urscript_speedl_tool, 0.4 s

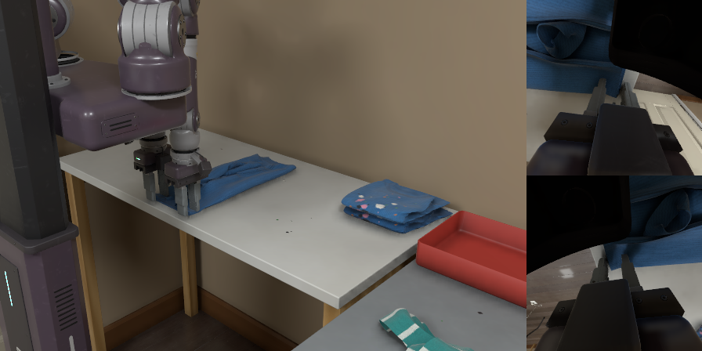R -183 608 1259, 0 100 0, 68 0 73, 27. L -273 608 1346, 0 100 0, -69 0 -73, 31. Base. Camera 624, 0 38 92, 100 0 0

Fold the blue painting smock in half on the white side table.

speedl(in_tool([0.000, 0.015, 0.000, -0.01, 0.00, 0.01]), a=5) # right
rq_move(214) # right
speedl(in_tool([0.001, -0.015, 0.002, 0.01, 0.00, 0.00]), a=5) # left
rq_move(200) # left
set_base([0.000, 0.000, 0.000])
